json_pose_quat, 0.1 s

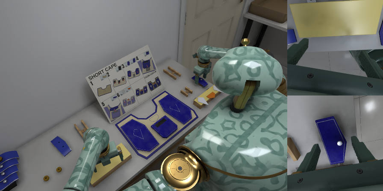R 496 -405 836, -1 0 -100, 1 -100 0, 68. L 371 358 915, -1 0 -100, -27 -96 0, 110. Base. Camera -51 420 1746, 56 -38 -74, -63 -78 -8
{"right": {"position": [0.496, -0.405, 0.836], "rotation": [0.000, -1.000, -0.003, 0.004], "gripper": 0.068}, "left": {"position": [0.371, 0.358, 0.915], "rotation": [0.000, -0.990, 0.139, 0.006], "gripper": 0.110}, "base": [0.000, 0.000, 0.000]}

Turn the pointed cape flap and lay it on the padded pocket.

{"right": {"position": [0.496, -0.405, 0.834], "rotation": [0.000, -1.000, -0.003, 0.003]}}
